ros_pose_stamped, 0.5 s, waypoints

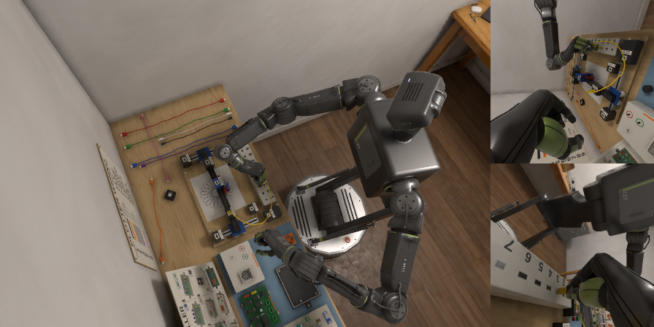R 464 -27 75, -16 57 -80, -97 6 23, 0, tips 11 46 125, 16 55 126, 6 46 63, -11 43 56, -22 42 51. L 532 248 246, 67 0 -74, 0 100 0, 12, tips 15 -28 124, 15 -66 126, 7 -43 74, -10 -40 66, -21 -39 60. Base. Camera 645 416 1424, -9 -37 -92, -98 17 3
right_pose: {position: {x: 0.4645, y: -0.0271, z: 0.0751}, orientation: {x: -0.625, y: 0.715, z: 0.283, w: 0.135}}
right_gripper: {position: 0.0000}
right_thumb: {thumb_x: 0.0114, thumb_y: 0.0458, thumb_z: 0.1246}
right_index: {index_x: 0.0160, index_y: 0.0547, index_z: 0.1264}
right_middle: {middle_x: 0.0063, middle_y: 0.0456, middle_z: 0.0631}
right_ring: {ring_x: -0.0106, ring_y: 0.0429, ring_z: 0.0561}
right_little: {little_x: -0.0220, little_y: 0.0419, little_z: 0.0512}
left_pose: {position: {x: 0.5321, y: 0.2483, z: 0.2456}, orientation: {x: 0.000, y: 0.933, z: -0.001, w: 0.359}}
left_gripper: {position: 0.0118}
left_thumb: {thumb_x: 0.0150, thumb_y: -0.0277, thumb_z: 0.1243}
left_index: {index_x: 0.0148, index_y: -0.0658, index_z: 0.1258}
left_middle: {middle_x: 0.0066, middle_y: -0.0431, middle_z: 0.0741}
left_ring: {ring_x: -0.0098, ring_y: -0.0403, ring_z: 0.0662}
left_little: {little_x: -0.0210, little_y: -0.0394, little_z: 0.0596}
base: {forward: 0.0000, left: 0.0000, turn_left: 0.000}

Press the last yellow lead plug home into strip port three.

right_pose: {position: {x: 0.4642, y: -0.0274, z: 0.0658}, orientation: {x: -0.618, y: 0.723, z: 0.280, w: 0.129}}
right_thumb: {thumb_x: 0.0166, thumb_y: 0.0613, thumb_z: 0.1191}
right_index: {index_x: 0.0189, index_y: 0.0368, index_z: 0.1205}
right_middle: {middle_x: 0.0064, middle_y: 0.0452, middle_z: 0.0628}
right_ring: {ring_x: -0.0108, ring_y: 0.0431, ring_z: 0.0559}
right_little: {little_x: -0.0217, little_y: 0.0415, little_z: 0.0519}
left_pose: {position: {x: 0.5328, y: 0.2482, z: 0.2453}, orientation: {x: 0.000, y: 0.934, z: 0.000, w: 0.359}}
left_gripper: {position: 0.0115}
left_index: {index_x: 0.0151, index_y: -0.0661, index_z: 0.1259}
left_middle: {middle_x: 0.0065, middle_y: -0.0439, middle_z: 0.0735}
left_little: {little_x: -0.0215, little_y: -0.0393, little_z: 0.0590}
